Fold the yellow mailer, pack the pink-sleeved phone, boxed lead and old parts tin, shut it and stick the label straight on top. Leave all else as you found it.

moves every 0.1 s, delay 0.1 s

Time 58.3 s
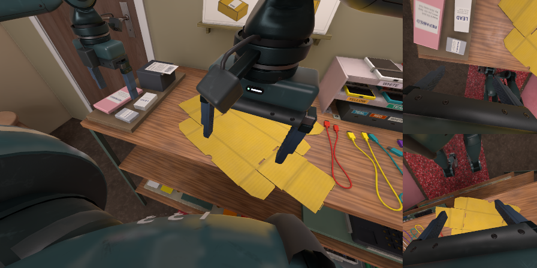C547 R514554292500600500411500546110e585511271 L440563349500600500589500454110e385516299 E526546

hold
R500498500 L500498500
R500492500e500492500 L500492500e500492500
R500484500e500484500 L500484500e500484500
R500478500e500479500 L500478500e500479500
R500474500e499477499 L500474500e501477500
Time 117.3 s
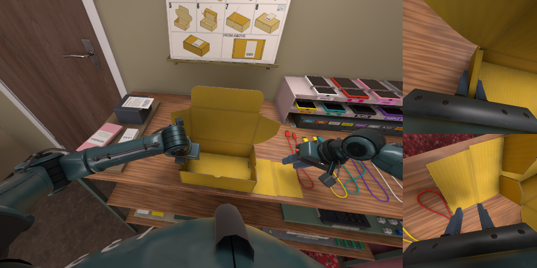C545 R576621330470588537409462516030e625566243 L484627344507590543599500484010e408584300 E508545

R525499498499499509500
R525499499499499508480 L498505500498499500500
R524499499499499508500 L498504500498499497500
R522498499500499508500 L497502500497500494500
R514499499500500505500 L497502500497500493500
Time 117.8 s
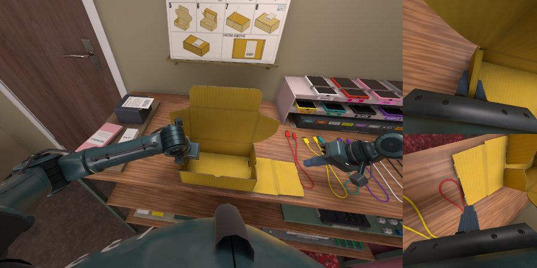C545 R590620328455582535416448515000e627562237 L484627344510590543599496484010e408584300 E508545

R505500500 L498502500497500492500
L498502500498500492500
R498501500 L497502500498500494500
R492504501 L497502500498499497500
R485507502 L498502500
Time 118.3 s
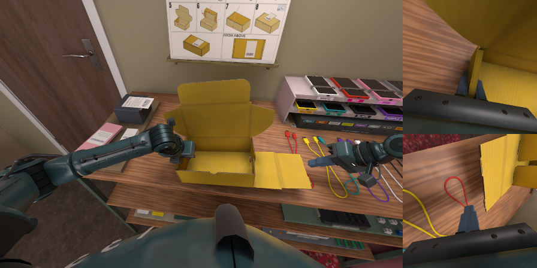C545 R592620328453581535418445515000e627562236 L483627344522589540597483484010e402584296 E508545

R482508503 L499502500499500500500
R483507503
R487500502 L499502500499500501500
R491493499500500500514 L499502500500500503500
R493491497 L499502500500500505500
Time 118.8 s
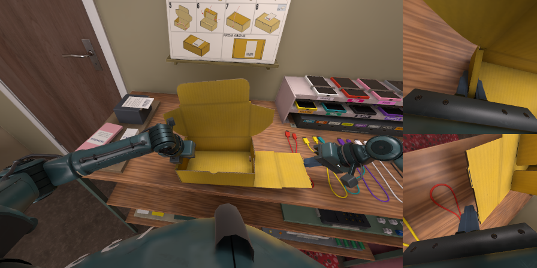C545 R584622329453581535417446515000e626565238 L483627344521589540597484484010e402584296 E508545

R491491497500500500526 L501502499500499506500
R487487496 L502502499500499506500
R483483496500499500521 L501503500499499505500
R478481498 L501504500499500505500
R473481499500500501523 L500505500499499505500
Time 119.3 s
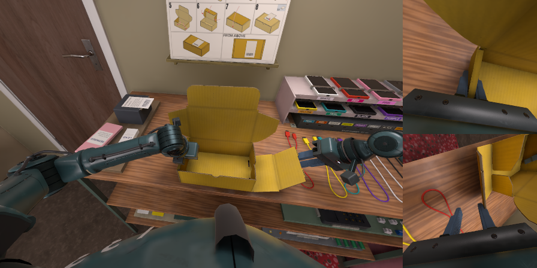C545 R577614328453581535417446514041e627562238 L483627344511590542598496483010e406584299 E508545

R470483502500500504500 L500505500499498503500
R468488503501499507526
R470498503501499509500
R476503504501500509524e496507505
R478508504501500508500
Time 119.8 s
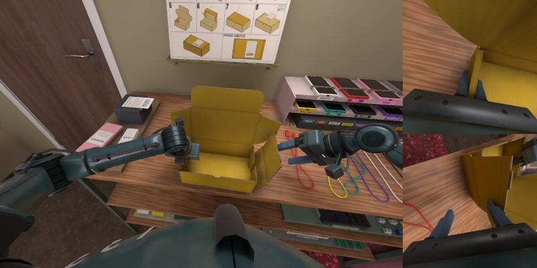C545 R562608329444575536424437514080e626565241 L484627344507590543599500484010e408584300 E508545

R475510505501500507500
R471510505501500504500
R469508505500500501484
R471505505
R476502505500499500469
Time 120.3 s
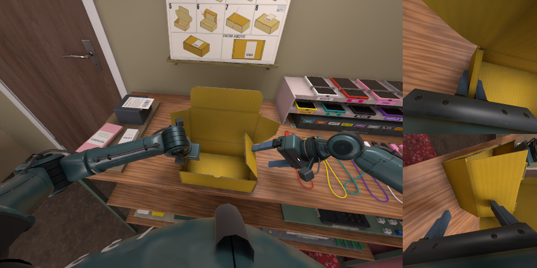C545 R547613332439569537429430513087e621572247 L484628344507590543599500484010e408584300 E508545

R480503503500499498500
R484504502500500495500
R489505502499501490500
R494506501499501486496
R498507501500501484500
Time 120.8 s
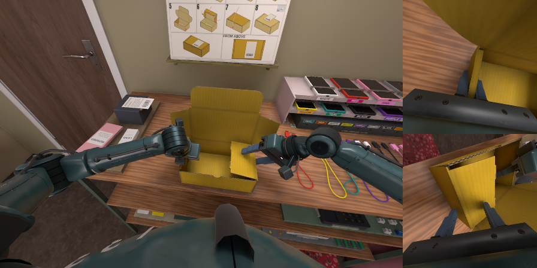C545 R539615333446576537423438514058e617575254 L483628344507590543599500484010e408584300 E508545

R500509500501502483493
R501510500502503483500
R501510500503503483491
R503511501503502483500e490501515
R502512501503502485500e491501514
